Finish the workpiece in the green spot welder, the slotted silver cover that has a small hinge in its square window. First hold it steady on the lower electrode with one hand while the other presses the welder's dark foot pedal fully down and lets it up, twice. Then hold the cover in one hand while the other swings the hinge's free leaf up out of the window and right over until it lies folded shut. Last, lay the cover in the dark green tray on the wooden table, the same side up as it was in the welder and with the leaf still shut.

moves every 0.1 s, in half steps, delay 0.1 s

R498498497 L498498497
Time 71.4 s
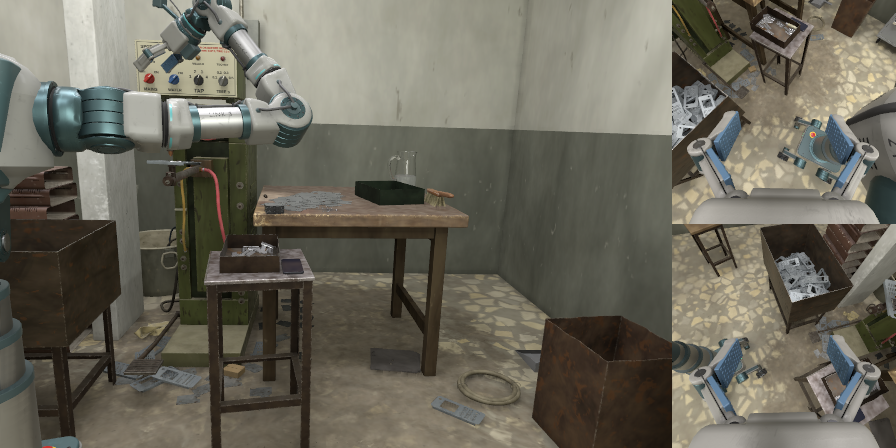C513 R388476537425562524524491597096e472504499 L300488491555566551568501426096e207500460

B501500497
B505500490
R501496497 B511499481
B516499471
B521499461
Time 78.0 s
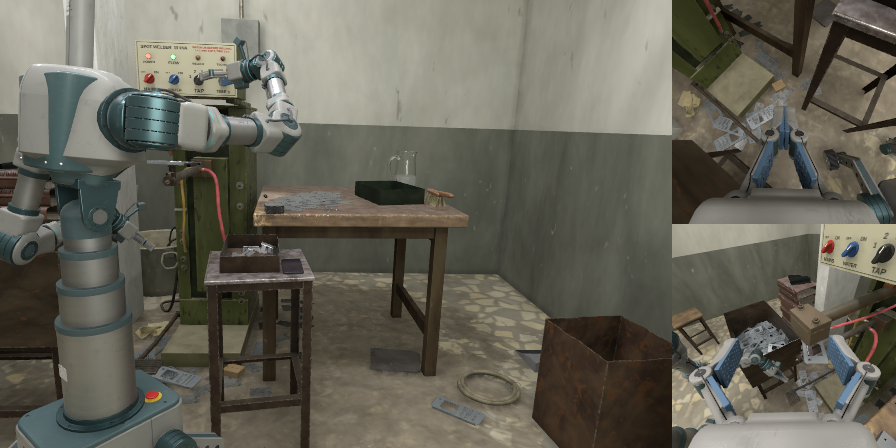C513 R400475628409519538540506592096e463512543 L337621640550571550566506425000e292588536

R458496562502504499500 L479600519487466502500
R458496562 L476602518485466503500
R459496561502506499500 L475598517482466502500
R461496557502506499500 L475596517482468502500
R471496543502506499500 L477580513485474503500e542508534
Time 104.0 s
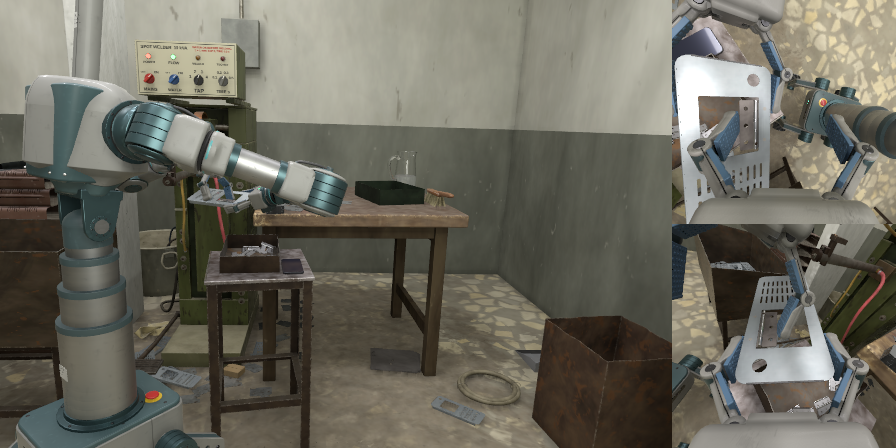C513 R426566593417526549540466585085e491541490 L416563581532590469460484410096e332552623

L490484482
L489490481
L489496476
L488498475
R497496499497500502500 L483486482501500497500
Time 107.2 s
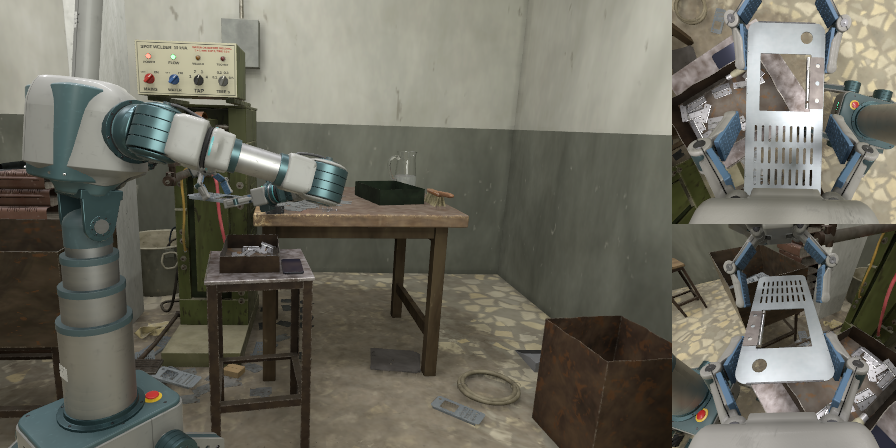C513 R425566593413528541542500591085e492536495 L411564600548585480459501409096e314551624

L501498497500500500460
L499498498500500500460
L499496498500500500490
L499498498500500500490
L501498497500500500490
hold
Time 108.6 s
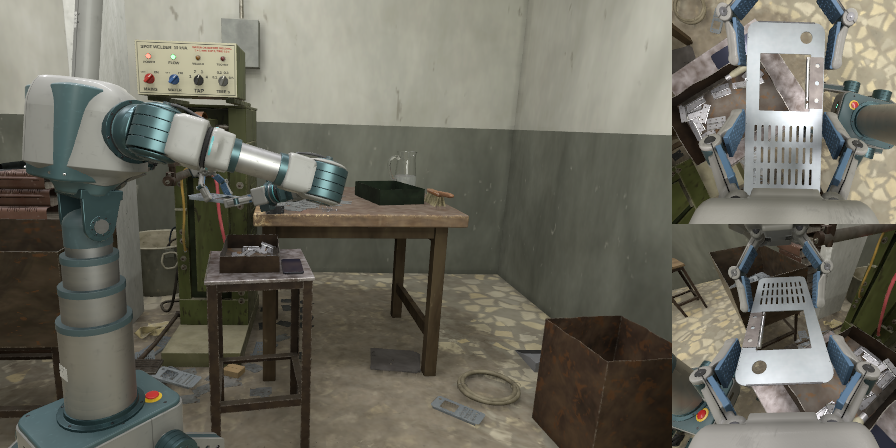C513 R426566593413528541542500591095e492536495 L411564600548585479459501409086e314552624

R532486483
R551472475
R559456470 L499496498
R556440472
R543426478
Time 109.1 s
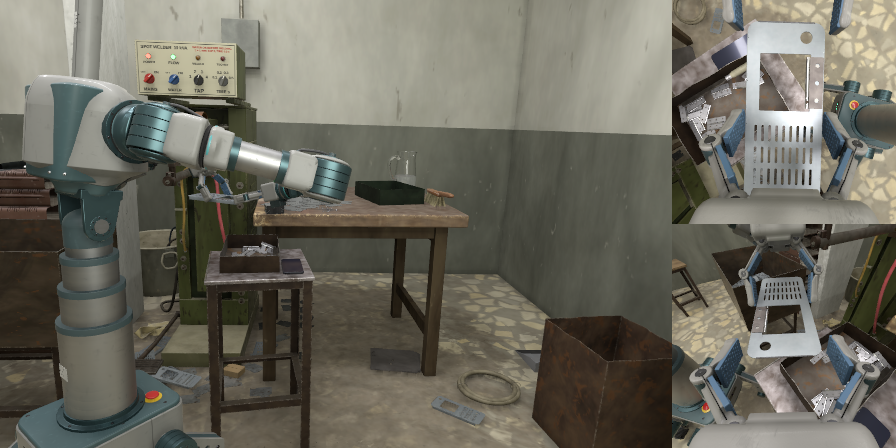C513 R435560589413528541543500590095e494533488 L411564600548585479459501409086e314552624

R532424483
R523434487e508468490
R516456492
hold
hold
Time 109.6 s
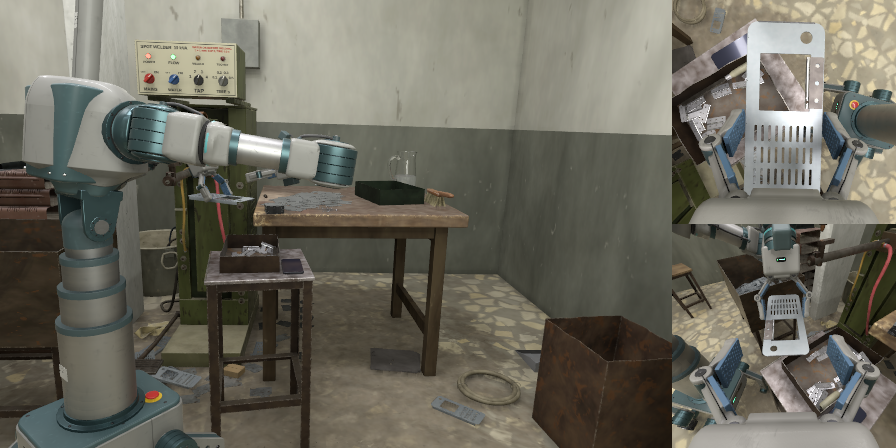C513 R444544584413528541543500590095e496524483 L411564600548585479459501409086e314552624

hold
hold
B499498500
B497493499
R498496497 B493485497
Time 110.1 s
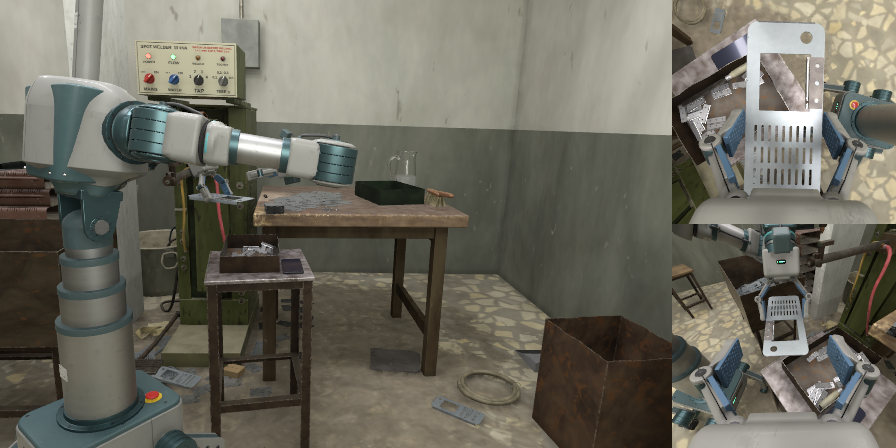C513 R444544584413528541542500591095e496524482 L411564599548585479459501409086e314552624

B489476495
R507496488 B485468494
B482461493
B479455492
B476451490
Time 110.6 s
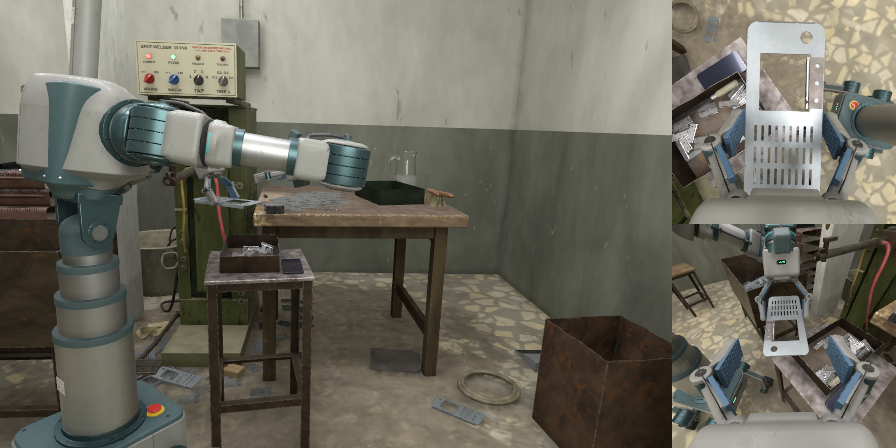C513 R454544566414528543544500590095e503524465 L421564583547585478457501410086e324552611

B473446489
B472442488
B471439488
B469437488
B469437488
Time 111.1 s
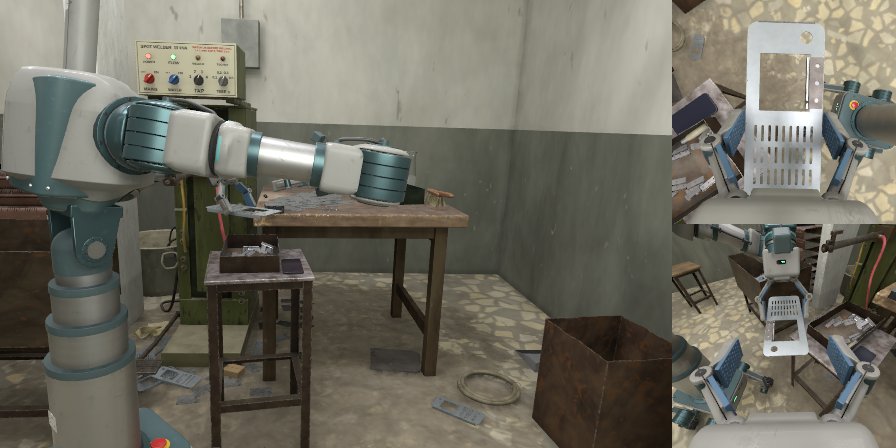C513 R471544532416528546548500588095e515524430 L439564549546585476453501412086e342552583

B469436487
B470438487
B471440488
B473443489
B475447490
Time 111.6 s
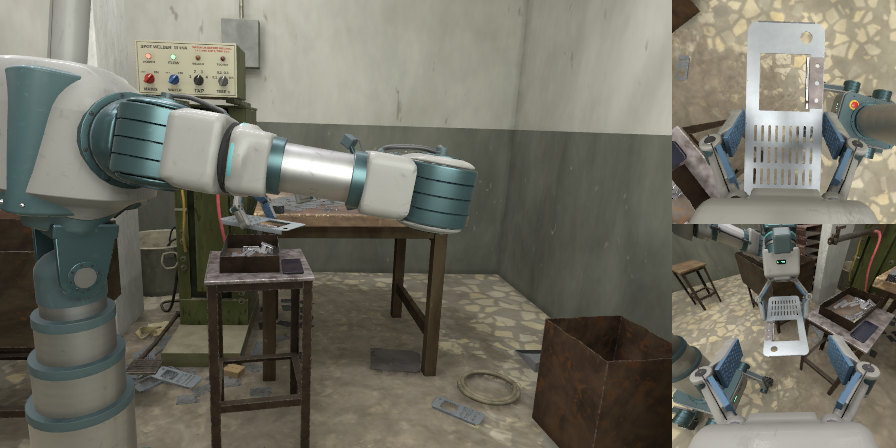C513 R488544492418528550552500585095e528524390 L457564511545586474449501414086e361552550

B477453491
B480459492
B483466493
B487473494
B491481496
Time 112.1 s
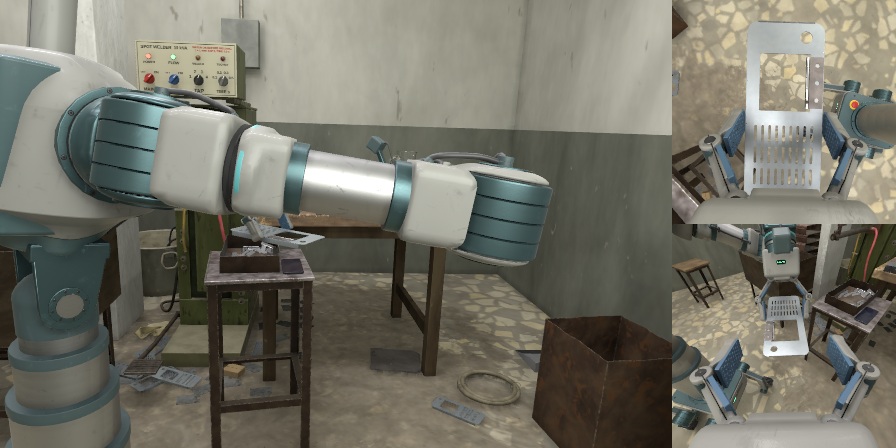C513 R499544465419527553555500584095e535524360 L468564485544586473447501415086e374552525

B494488497
B498495499
B503499500
B509501500
B514501501
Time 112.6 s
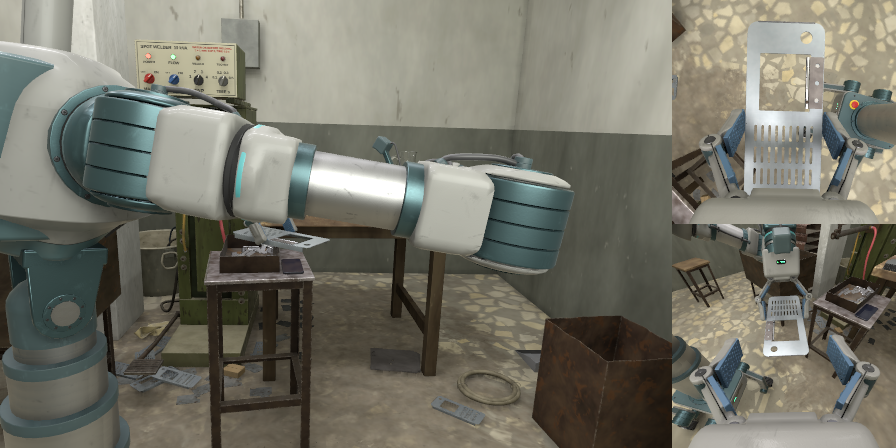C513 R501543461420528553555500583095e537524354 L470564482544585473446501416086e377552520

B519500501
B524499501
B528500501
B533501501
B538501501
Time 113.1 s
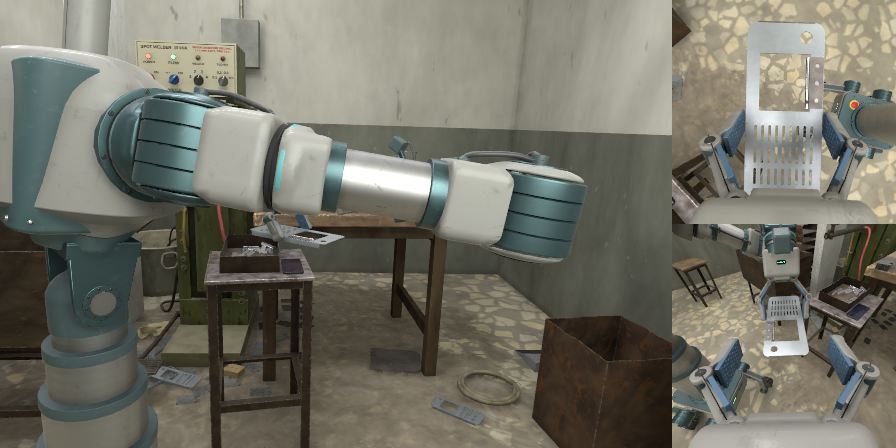C513 R510544470420528553555500583095e545524361 L479564490544585473446501416086e385552527

B543501502
B547501502
B551501502
B555500502
B559500502
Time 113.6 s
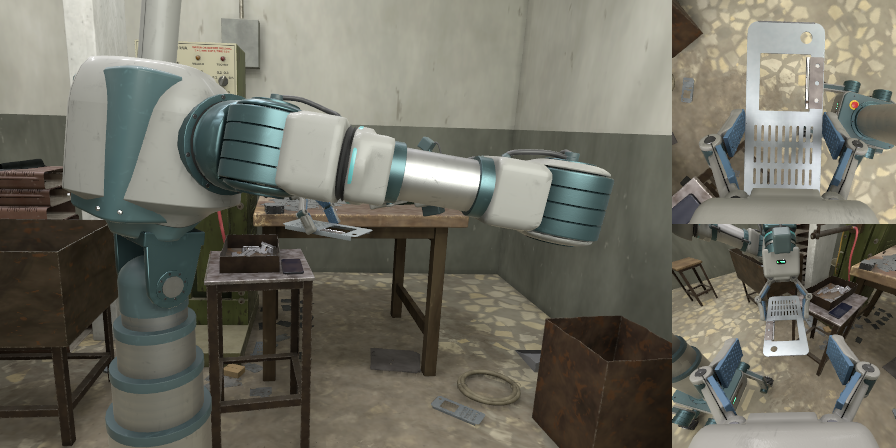C513 R527544488419528552554500584095e562524378 L496564508544585473447501415086e401552543

B561501502
B564501502
B567501502
B570501502
B571501502
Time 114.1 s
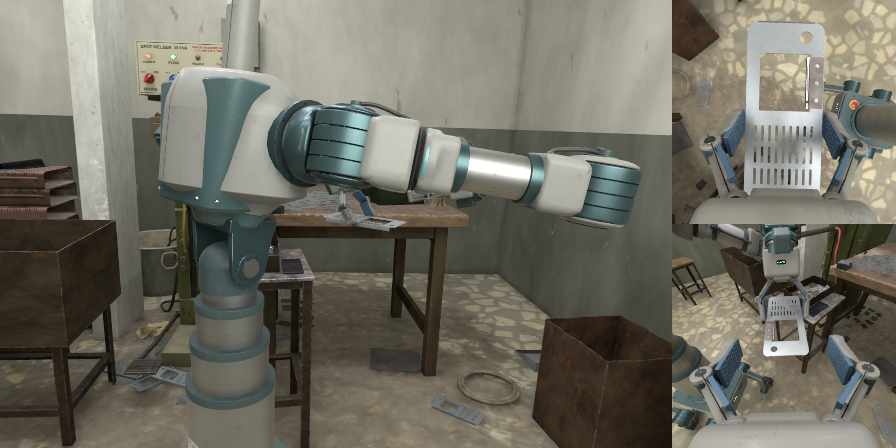C513 R551543513419528552554500584095e587524403 L520564532545585473447501415086e424552567

B572501503
B573501503
B575501502
B576501502
B575501503
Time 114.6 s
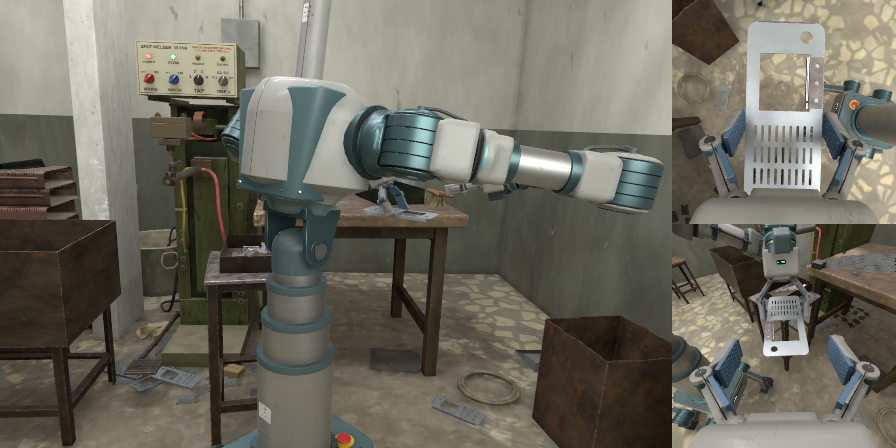C513 R578544542419528551553500585095e615524432 L547564561545585474448501414086e451552594

B575501503
B574501503
B575501502
B574501502
B571501502
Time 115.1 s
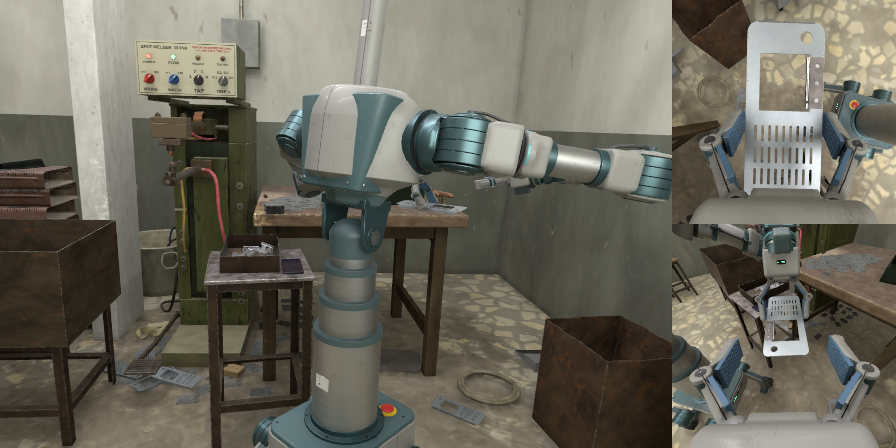C513 R606544572418528550552500585095e643524462 L574564591545585474449501414086e478552623

B569501503
B567500503
B564500502
B562501502
B558501502
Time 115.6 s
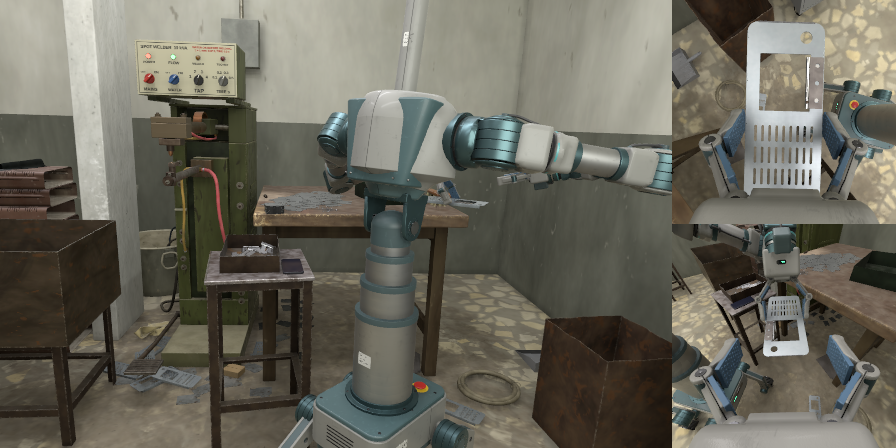C513 R630544599418528549551500586095e670524490 L599564618545585475450501413086e503552649

B554501502
B551501502
B546500501
B542500501
B538500501
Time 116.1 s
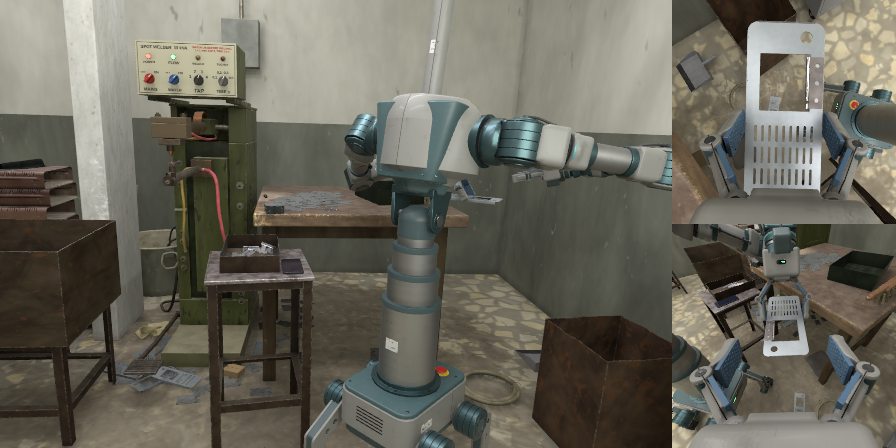C513 R649544620417528549551501586095e689524512 L617564638545585475450501413086e522552670

B534501501
B528501501
B524500501
B519500501
B514500501
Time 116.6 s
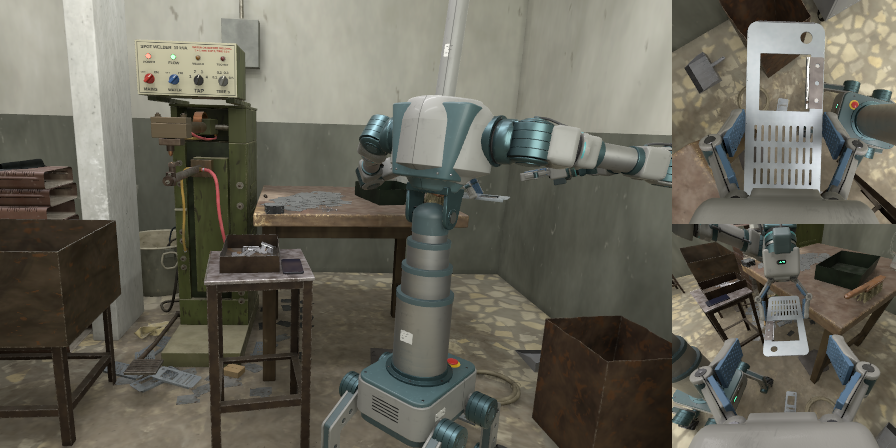C513 R660544632417528548550500586095e701524525 L628564650546585475451501413086e533552683

B508500500
hold
hold
hold
hold
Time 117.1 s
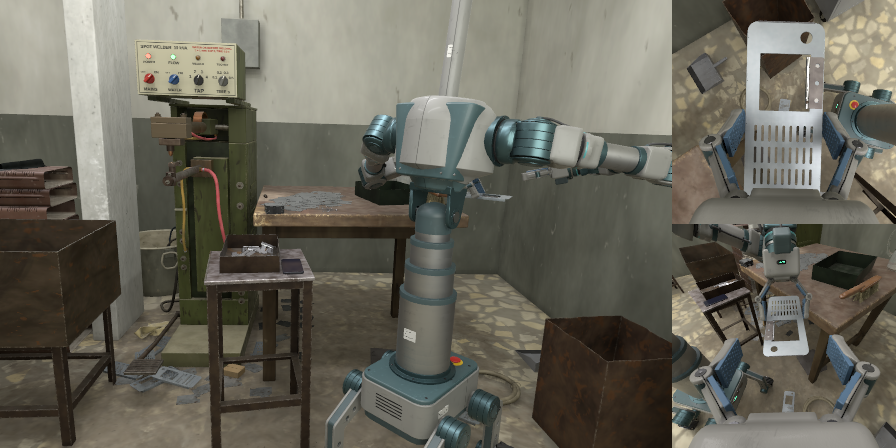C513 R661544634417528548550500586095e704524528 L630564652546585475451501413086e536552686

hold
L493496519500492500500
L486492541500482500500
L481492561500472500500
L480492574500466500500
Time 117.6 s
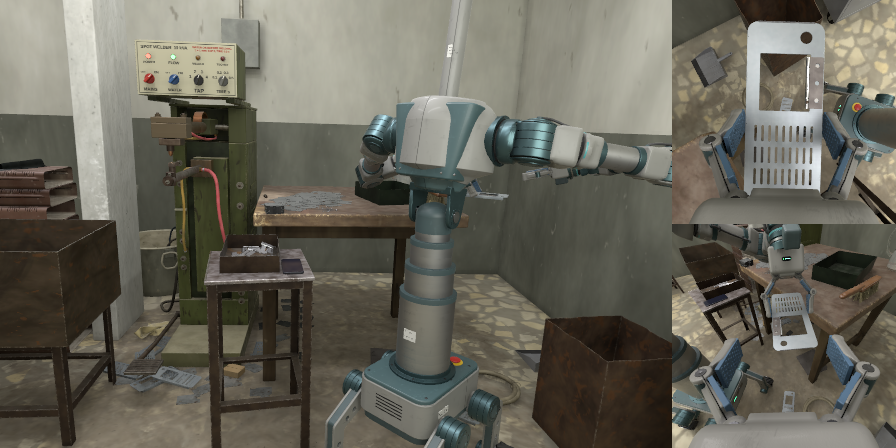C513 R662544634417528548550500586095e704524528 L628564658547585479459501409086e533551686

L477490581502464499500
L477490581502464499500
L474488580500464500500
L474488580500464500500
L474490580502462499500
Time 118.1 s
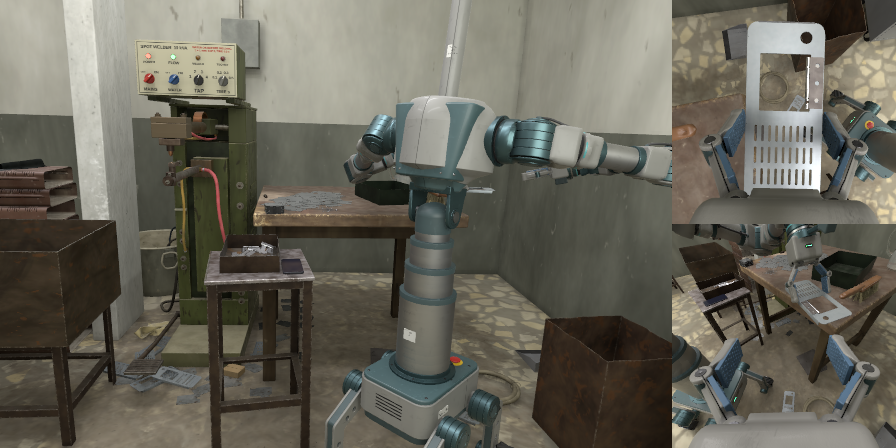C513 R661544634417528548551500586095e704524528 L622562680552585496491501400086e522547687

L473490578502462499500
L471490579502464499500
L471490579500464500500
L470490578500464500500
L469490576502464499500
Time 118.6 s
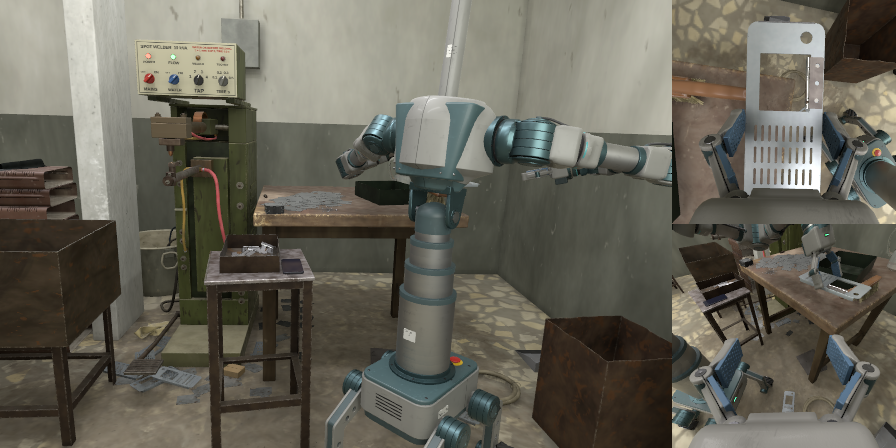C513 R661544634417528548551500586095e704524528 L615561702550585513525500403086e514543687

L468490577502464499500
L466488578500462500500
L465490577500462500500
L465492577503464501500
L464494575503464501500
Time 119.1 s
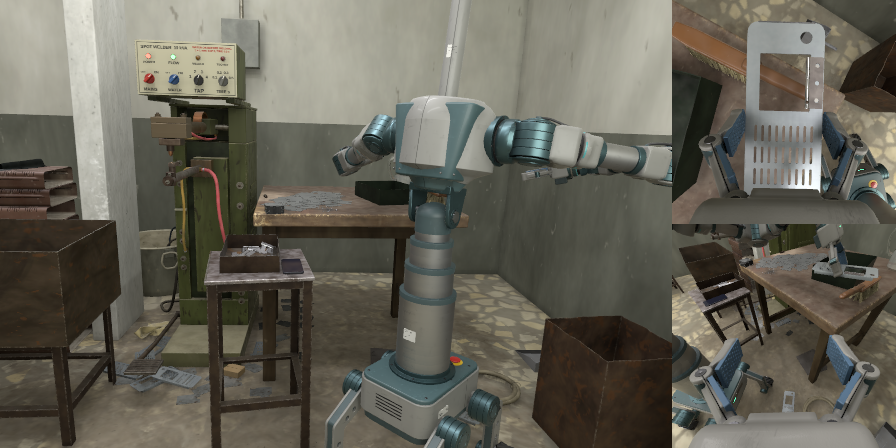C513 R661544634417528548551500586095e704524528 L606559724543585529556500417086e511540687

L463494573502464499500
L460494573502464499500
L458494574502462499500
L457494572500462500500
L456494571501464502500
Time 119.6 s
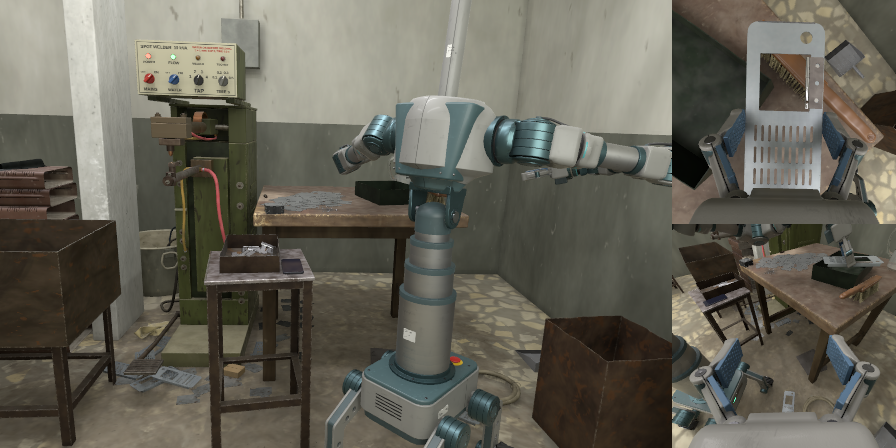C513 R661544634417528548551500586095e704524528 L596559745531585542581500441086e511539687

L455494569503464501500
L455494569502464499500
L452494568502464499500
L450496565503464501500
L449494563503464501500
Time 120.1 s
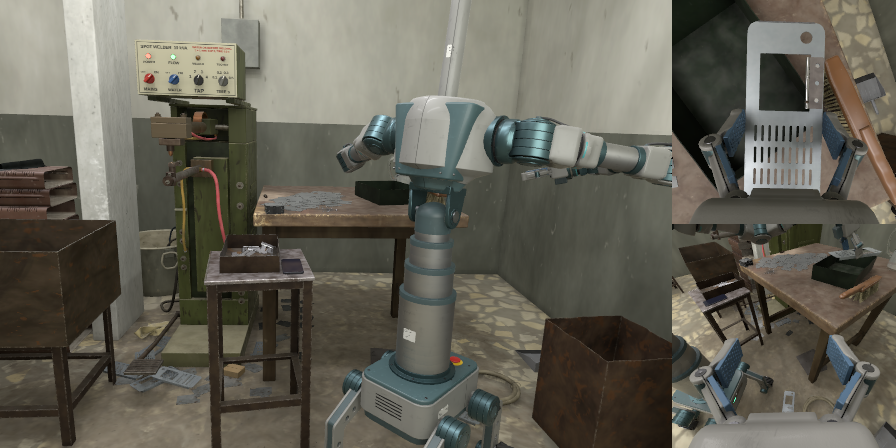C513 R661544634417528548551500586095e704524528 L583559764515585550596500471086e515537689

L449494563502464499500
L446494563500464500500
L447494557501464502500
L455492545503472501500
L468492531503480501500
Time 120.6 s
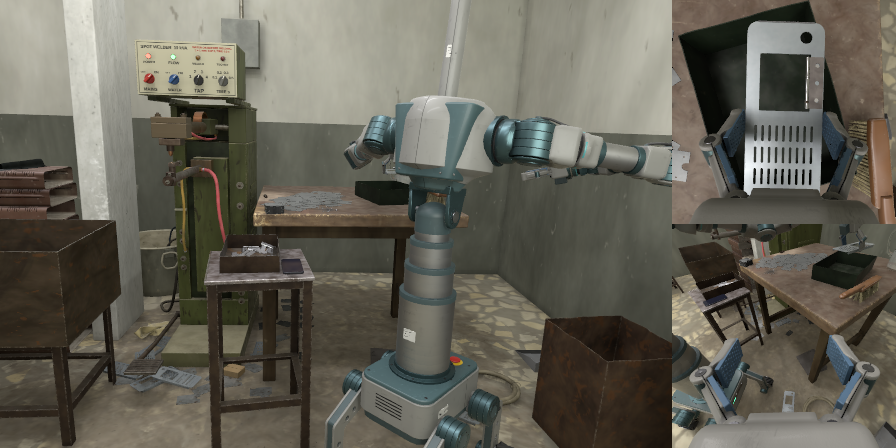C513 R661544634417528548551500586095e704524528 L569559782498586551600500504086e522533691

L483494514503490501500
hold
hold
L502494496500500500500
hold
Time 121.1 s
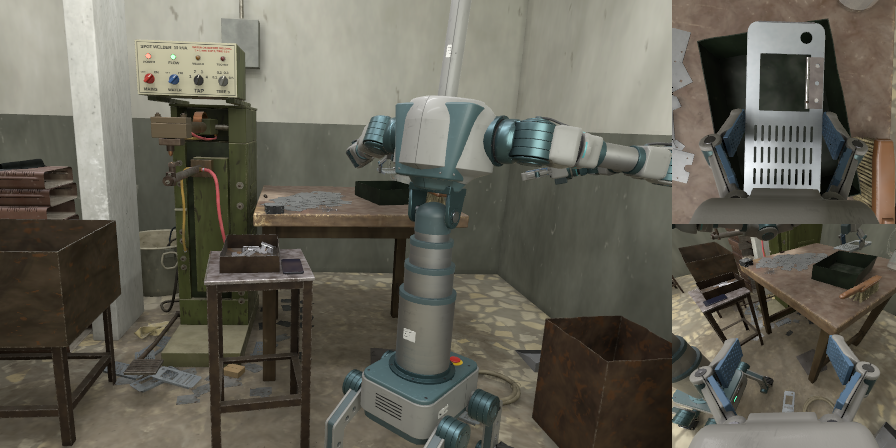C513 R661544634417528548551500586095e704524528 L566559785494585552599501511086e524532692

hold
L499494496
hold
L497504495
L496522493
L493540493
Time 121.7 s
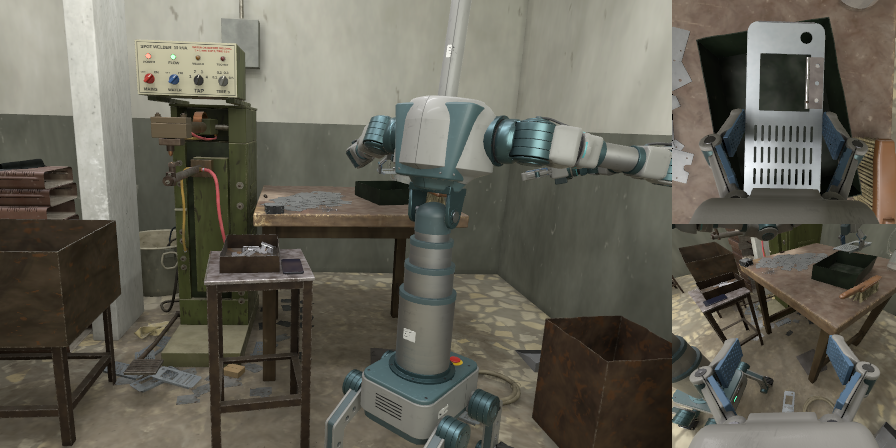C513 R661544634417528548551500586095e704524528 L565561785494585552599501511086e524532692

L492550491
L493558493
L497566495
L498566497
L499556496
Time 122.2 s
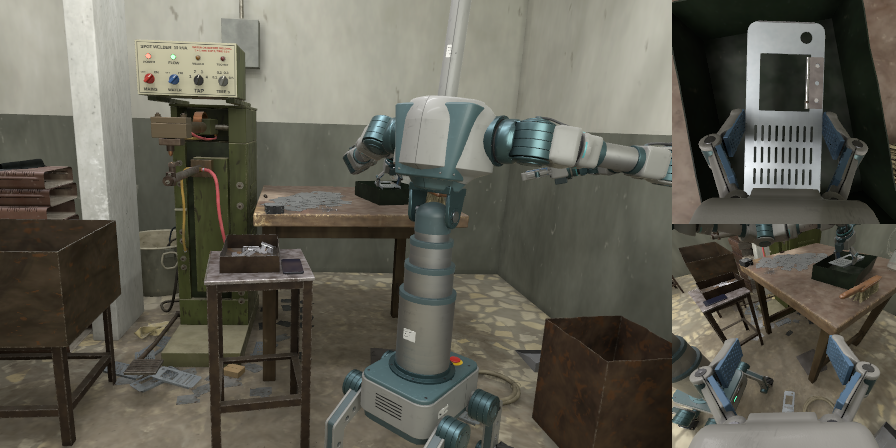C513 R661544634417528548551500586095e704524528 L564578784494585552599501511086e521538690

L499538496
L499524496
L501514497
L499512496
L499512496
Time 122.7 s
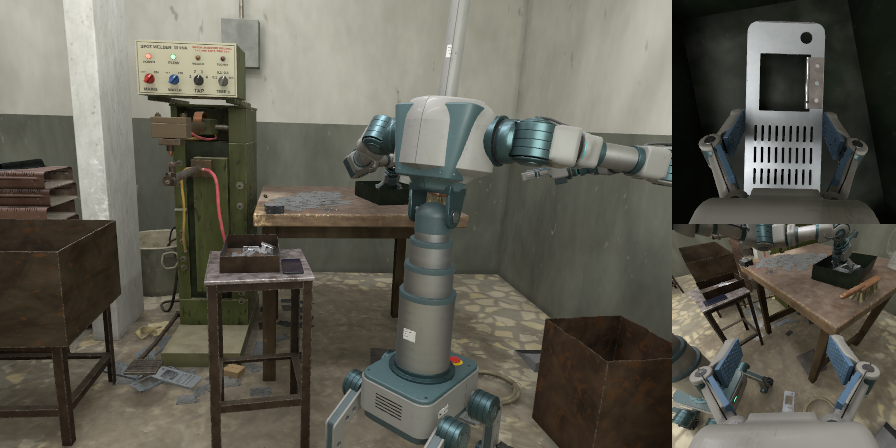C513 R661544634417528548551500586095e704524528 L564587784494585552599501511086e522542689

L499512498
L499508498
hold
hold
L499498496502500499510
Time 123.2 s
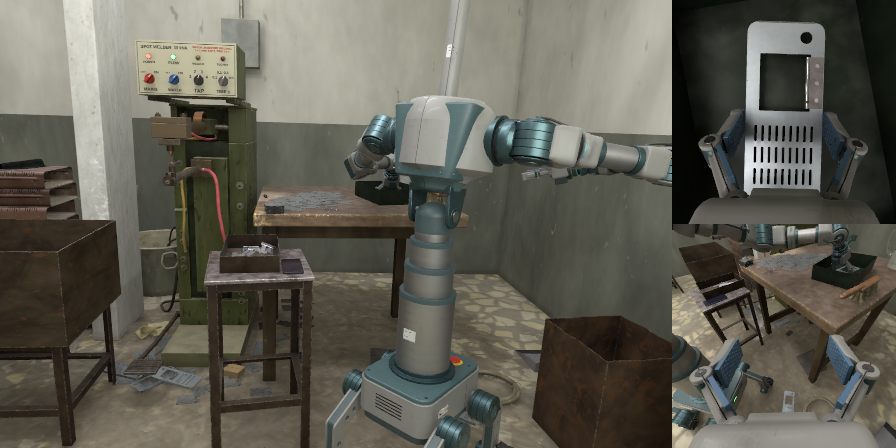C513 R661544634417528548551500586095e704524528 L563590784494585552599501511086e522543688

hold
hold
L501494497
L501484497
L501468497
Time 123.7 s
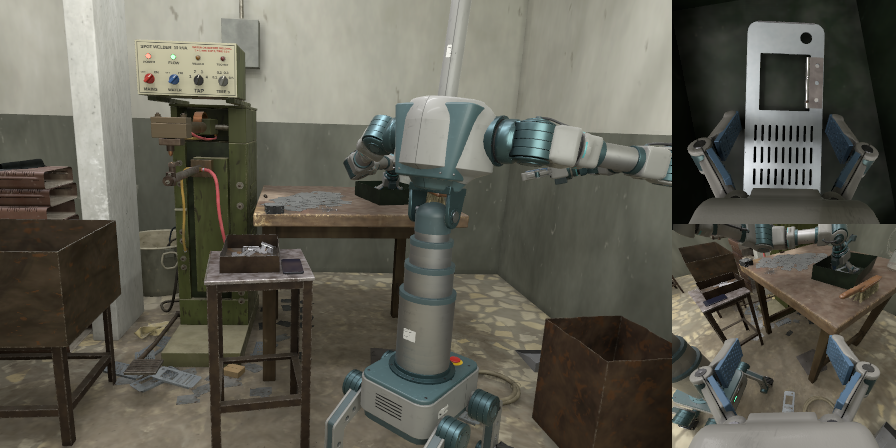C513 R661544634417528548551500586095e704524528 L564590784494585553599501511096e522544688

L499450496
L499442491
L501438487
L500434483
L500426476
